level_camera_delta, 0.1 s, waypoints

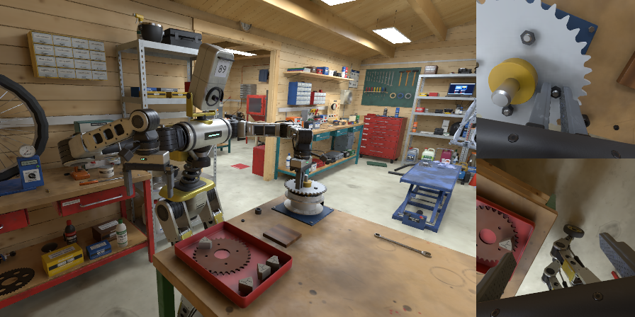R -249 288 674, 0 100 0, -100 0 7, 110. L 267 370 977, 0 100 0, -61 0 -79, 13. Base. Camera 500, 1 26 97, 100 -3 0

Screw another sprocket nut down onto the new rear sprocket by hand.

R501500500500501500500 L500501500500499500487 B500500500
